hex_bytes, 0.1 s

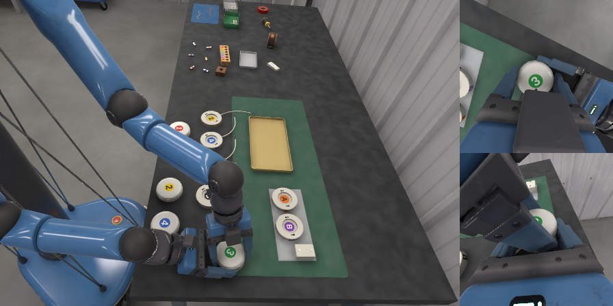R 53 709 274, 93 37 6, 6 0 -100, 75. L 58 689 269, 12 93 -34, -97 4 -25, 74. Camera 729, 6 76 65, 100 -8 0

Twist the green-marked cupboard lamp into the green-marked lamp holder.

8008008008008008003D5800800800800800800528
